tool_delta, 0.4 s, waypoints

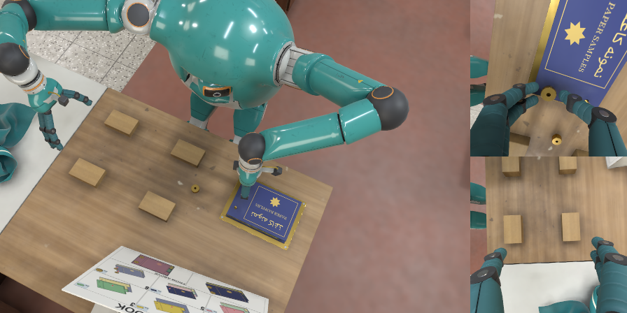R -391 973 534, 29 94 -15, -42 -1 -91, 126, tips 0 -75 145, 12 74 147, -12 74 147. L 84 1078 408, 1 100 1, -16 1 -99, 30, tips 0 24 145, 12 -23 146, -12 -23 146. Base. Camera 1127, 4 91 41, 100 -5 0

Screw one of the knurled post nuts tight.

R500500500t500500500i500500500m500500500 L501500501500500397499t500500500i500500500m500500500 B500500500
